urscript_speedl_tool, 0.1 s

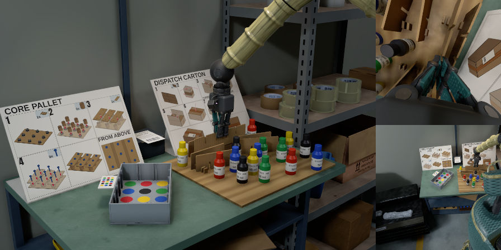R 121 584 1591, 1 100 -1, -64 1 77, 3. Base. Camera 670, 0 33 94, 100 0 0

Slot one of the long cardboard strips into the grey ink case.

speedl(in_tool([0.003, -0.005, -0.002, 0.00, 0.00, 0.00]), a=5)
rq_move(254)
set_base([0.000, 0.000, 0.00])
